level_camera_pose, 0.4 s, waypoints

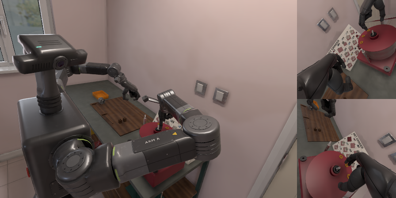R 116 499 763, 0 100 -1, 21 1 98, 64, tips 15 7 125, 24 86 125, 7 86 125, -10 41 66, -21 39 59. L -74 478 962, 0 100 0, -99 0 -15, 16, tips 17 -25 107, 17 -69 108, 6 -44 74, -10 -40 66, -22 -39 59. Base. Camera 812, 4 43 90, 100 -8 0
R529625441500600499521501598064t500500500i500500500m500500500r500500500l500500500 L481619490500600500401500485016t500500500i500500500m500500500r500500500l500500500 B500500500

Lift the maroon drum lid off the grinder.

R525627446500600500541500591064 L481620491500600500401500485016
